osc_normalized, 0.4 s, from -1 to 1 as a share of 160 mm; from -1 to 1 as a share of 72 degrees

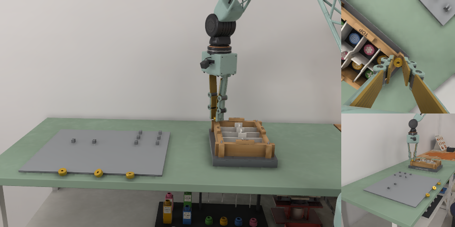R 688 -239 102, 0 0 -100, 94 -33 0, 25. Base. Camera -93 950 530, 62 -73 -29, -76 -65 0

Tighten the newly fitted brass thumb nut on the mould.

[0.002, 0.003, 0.000, -0.001, -0.002, 0.000, 0.55, 0.000, 0.000, 0.000]
